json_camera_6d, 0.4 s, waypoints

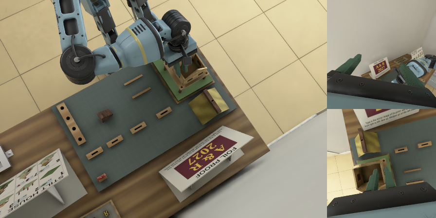R 62 -134 1247, 12 57 82, -84 49 -21, 17. L 215 -388 958, -9 98 -15, -99 -7 14, 110. Base. Camera 1310, 8 -28 -96
{"right": {"position": [0.062, -0.134, 1.247], "rotation": [0.522, 0.663, -0.537, -0.844, 0.492, -0.214], "gripper": 0.017}, "left": {"position": [0.215, -0.388, 0.958], "rotation": [-0.129, -0.160, -0.979, -0.987, -0.070, 0.141], "gripper": 0.110}, "base": [0.000, 0.000, 0.000]}

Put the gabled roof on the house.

{"right": {"position": [0.114, -0.107, 1.217], "rotation": [0.531, 0.727, -0.435, -0.845, 0.492, -0.209], "gripper": 0.017}, "left": {"position": [0.216, -0.388, 0.957], "rotation": [-0.129, -0.160, -0.979, -0.987, -0.070, 0.141], "gripper": 0.110}, "base": [0.000, 0.000, 0.000]}
